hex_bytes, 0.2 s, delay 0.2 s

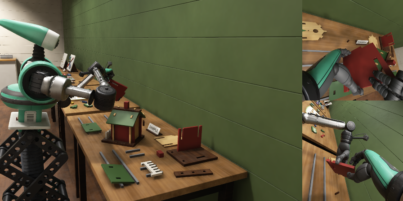R -264 272 1633, 33 83 46, -1 -48 88, 28, tips 15 25 125, 24 68 125, 6 68 125, -10 40 65, -22 39 59. L -253 344 1675, 8 48 -87, -75 -55 -37, 96, tips 14 22 117, 21 -114 119, 4 -116 120, -13 -119 114, -28 -106 101. Base. Camera 576, 0 23 97, 100 -2 0

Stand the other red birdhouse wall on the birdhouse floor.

809802806800800800B4C80080080080080080080080080080080080080080080080080080080080080000180080080080080080080980F80A800800800800800800800800800
